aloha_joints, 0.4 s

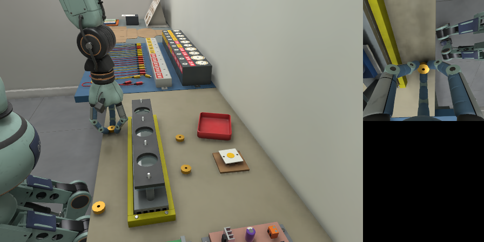R joints 21 14 142 14 15 -162, 251 -112 14, 0 0 -100, -61 79 -1, 19, tips 0 -17 146, 15 9 146, -15 9 146. Torso joints 197. Base. Camera 142 -744 414, 41 75 -52, 88 -47 1
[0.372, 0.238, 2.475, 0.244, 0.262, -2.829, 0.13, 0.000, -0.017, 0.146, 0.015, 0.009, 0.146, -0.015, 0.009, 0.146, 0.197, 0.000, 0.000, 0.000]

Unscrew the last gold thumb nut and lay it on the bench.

[0.372, 0.244, 2.475, 0.251, 0.255, -2.835, 0.11, 0.000, -0.018, 0.146, 0.016, 0.009, 0.146, -0.016, 0.010, 0.146, 0.197, 0.000, 0.000, 0.000]
